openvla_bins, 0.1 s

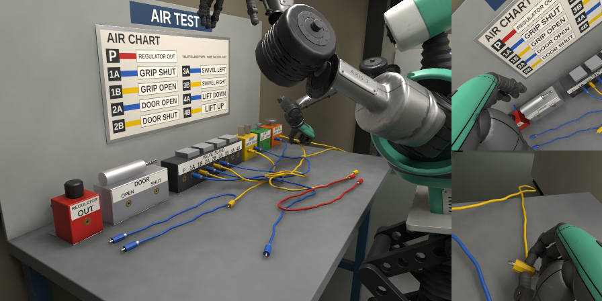R 297 -23 1370, -16 76 63, 94 -7 33, 2, tips 19 34 106, 19 57 108, 7 45 62, -10 42 56, -22 42 51. L 14 -293 749, 0 96 26, 83 15 -54, 96, tips 15 12 123, 21 -106 124, 4 -106 125, -13 -107 122, -28 -104 102. Base. Camera 404, 0 -96 -27

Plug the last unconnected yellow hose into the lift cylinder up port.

122 127 130 128 115 125 0 128 128 128 128 128 128 128 128 128 128 128 128 128 128 128 128 128 128 128 128 128 255 128 128 128 128 128 128 128 128 128 128 128 128 128 128 128 128 128 128
